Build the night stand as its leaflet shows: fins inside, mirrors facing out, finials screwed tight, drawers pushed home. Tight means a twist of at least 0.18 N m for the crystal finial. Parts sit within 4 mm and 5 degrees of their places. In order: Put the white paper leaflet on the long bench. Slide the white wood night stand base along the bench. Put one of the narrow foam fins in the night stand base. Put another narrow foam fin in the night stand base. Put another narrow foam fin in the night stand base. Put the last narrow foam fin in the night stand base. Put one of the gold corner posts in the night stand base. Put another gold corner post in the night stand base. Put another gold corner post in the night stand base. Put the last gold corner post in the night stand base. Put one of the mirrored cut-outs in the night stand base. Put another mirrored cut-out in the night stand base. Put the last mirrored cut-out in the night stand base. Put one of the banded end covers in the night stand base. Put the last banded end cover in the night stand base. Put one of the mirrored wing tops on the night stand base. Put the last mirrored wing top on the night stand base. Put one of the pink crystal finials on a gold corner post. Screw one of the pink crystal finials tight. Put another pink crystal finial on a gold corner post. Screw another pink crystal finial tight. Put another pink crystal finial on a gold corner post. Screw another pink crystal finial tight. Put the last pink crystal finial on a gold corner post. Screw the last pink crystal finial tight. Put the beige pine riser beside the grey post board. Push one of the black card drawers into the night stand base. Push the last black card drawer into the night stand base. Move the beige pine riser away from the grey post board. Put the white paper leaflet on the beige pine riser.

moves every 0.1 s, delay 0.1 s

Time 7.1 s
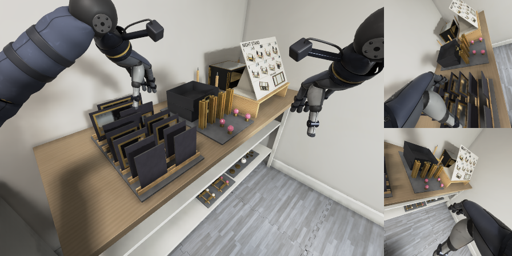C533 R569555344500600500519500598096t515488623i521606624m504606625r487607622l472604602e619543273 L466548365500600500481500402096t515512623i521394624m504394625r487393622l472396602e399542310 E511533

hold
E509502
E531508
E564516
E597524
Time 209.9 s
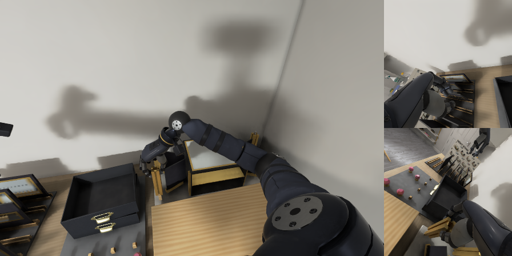C535 R466629358501600500402501479022t516527624i523564625m506563625r490543556l478541551e559600338 L366595326495600503575506434017t515469625i524437626m506437626r490460566l478461559e380551227 E457535

R500523499
R501517499
R501511500
R500505500
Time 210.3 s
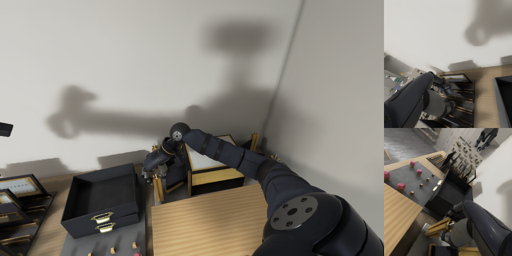C535 R466637358501600500402501480022t515527624i523564625m506563625r490543556l478541551e560603336 L366595326495600503575506434017t515469625i524437626m506437626r490460566l478461559e380551227 E457535

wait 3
Rt500511497i500494498m500495498
Rt499500500i500500501m500499500
Rt500499500i500502500m500501500
Rt500498500i499503500m500503500
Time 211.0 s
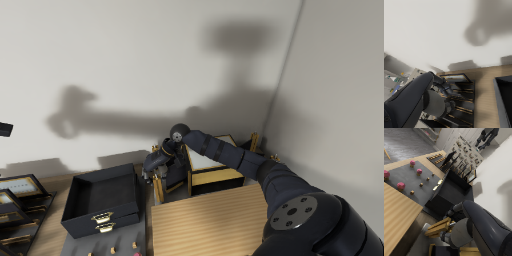C535 R466637358501600501402501480025t515525624i523565626m506564626r490543556l478541551e560603336 L366595326495600503575506434017t515469625i524437626m506437626r490460566l478461559e380551227 E457535

Rt500497500i500504500m500504500
Rt500493500i500508500m500510500r500499502l500499501
Ri501508500r500500504l501498505
Rt500496500r500499504l500499504
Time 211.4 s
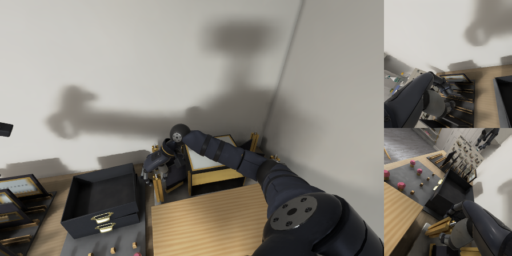C535 R466638358501600501402501480040t515519624i523573626m506574626r490542558l478540553e560603336 L366595326495600503575506434017t515469625i524437626m506437626r490460566l478461559e380551227 E457535

Rt500499500r500497504l500499503
Rr500497504l500500502
R500496500r500499505
R500488500l501500502
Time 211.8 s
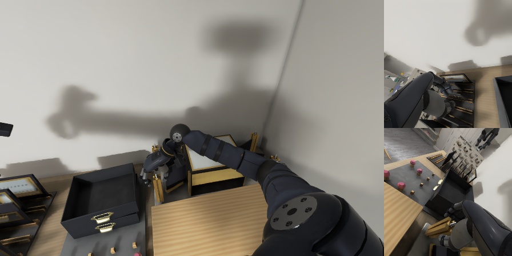C535 R466637358501600501402501480043t515518624i523575626m506575626r490540563l478539556e560603336 L366595326495600503575506434017t515469625i524437626m506437626r490460566l478461559e380551227 E457535

R500479500
R500472500l500500502
R500472500l500500502
R500476500
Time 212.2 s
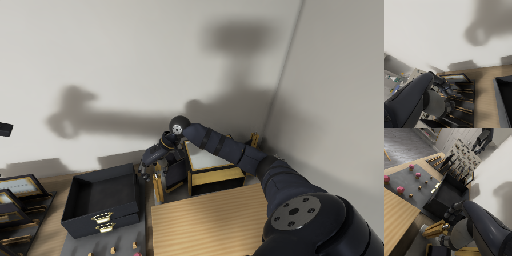C535 R466628358501600501402501480043t515518624i523575626m506575626r490540566l478539558e560600338 L366595326495600503575506434017t515469625i524437626m506437626r490460566l478461559e380551227 E457535

R500484499
hold
R500498500
hold
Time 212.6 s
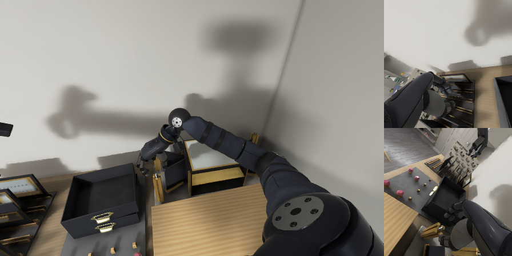C535 R466622358501600501402501480043t515518624i523575626m506575626r490540566l479539559e559598339 L366595326495600503575506434017t515469625i524437626m506437626r490460566l478461559e380551227 E457535

hold
B500500503
B500500509
B500500518
B500500528
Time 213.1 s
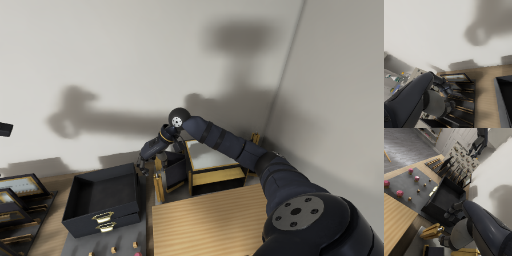C535 R466622358501600501402501480043t515518624i523575626m506575626r490540566l479539559e558598339 L366595326495600503575506434017t515469625i524437626m506437626r490460566l478461559e380551227 E457535

R499500499 L498500498 B500500537
B500500546
R499500499 B500500554
R499500499 B500500561
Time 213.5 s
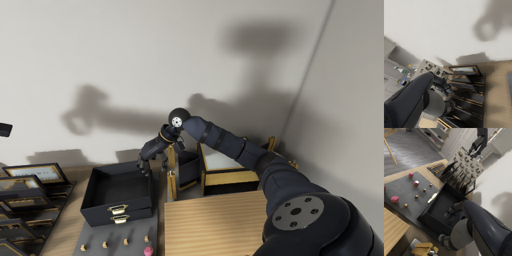C535 R466622358501600501402501480043t515518624i523575626m506575626r490540566l479539559e556598340 L365595326495600503575506434017t515469625i524437626m506437626r490460566l478461559e380551224 E457535

L500500499 B500500566
R499499499 B500500571
L499500498 B500500576
B500500580
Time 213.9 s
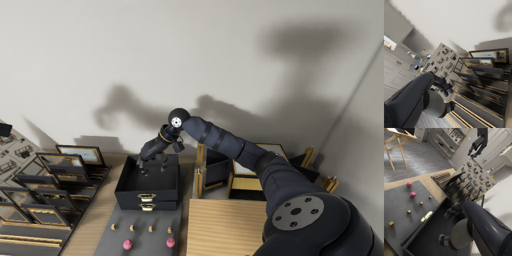C535 R466622358501600501402501480043t515518624i523575626m506575626r490540566l479539559e555598341 L365595326495600503575506434017t515469625i524437626m506437626r490460566l478461559e380551223 E457535

B500500582
B500500582
B500500582
B500500581
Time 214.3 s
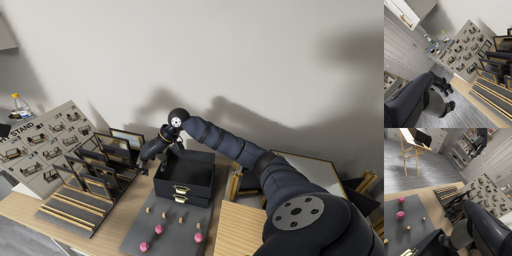C535 R466622358501600501402501480043t515518624i523575626m506575626r490540566l479539559e555598341 L365595325495600503575506434017t515469625i524437626m506437626r490460566l478461559e380551223 E457535

B500500579
B500500575
B500500570
L501499500 B500500564
